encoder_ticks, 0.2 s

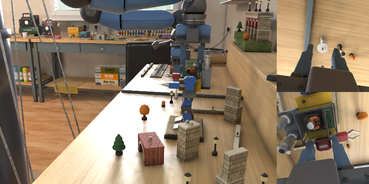R joints -31 28 70 0 -98 121, 532 51 980, 0 0 -100, -100 1 0, 37. L joints 11 8 83 0 -90 -11, 478 291 885, 0 0 -100, -1 -100 0, 40. Torso joints 832. Base. Camera 540 -748 1138, -20 94 -29, 98 20 0
1700,2370,2845,2049,931,3426,37,2169,2138,2989,2048,1019,1922,40,832,0,0,2048

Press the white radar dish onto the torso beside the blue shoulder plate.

1700,2363,2899,2048,894,3424,37,2169,2139,2962,2048,1044,1922,40,832,0,0,2048
